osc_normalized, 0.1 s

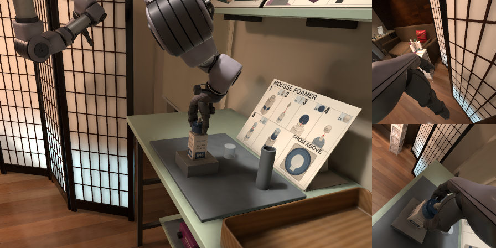R 250 -334 162, 0 -2 -100, 54 84 -1, 54, tips 15 12 124, 24 81 125, 5 81 125, -11 40 66, -27 38 59. L 410 415 344, 34 7 -94, 21 -98 0, 96, tips 15 12 123, 26 -105 124, 5 -106 125, -16 -106 122, -40 -102 103. Base. Camera -509 -739 495, 80 48 -36, 53 -84 6

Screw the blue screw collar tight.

[0.001, 0.005, 0.005, 0.012, 0.004, 0.293, -0.12, 0.000, 0.000, 0.000, 0.000, 0.000, 0.000, 0.000, 0.000, 0.000, 0.000, 0.000, 0.000, 0.000, 0.000, 0.000, 0.000, 0.000, 0.000, 0.000, 0.000, 0.000, -1.00, 0.000, 0.000, 0.000, 0.000, 0.000, 0.000, 0.000, 0.000, 0.000, 0.000, 0.000, 0.000, 0.000, 0.000, 0.000, 0.000, 0.000, 0.000]
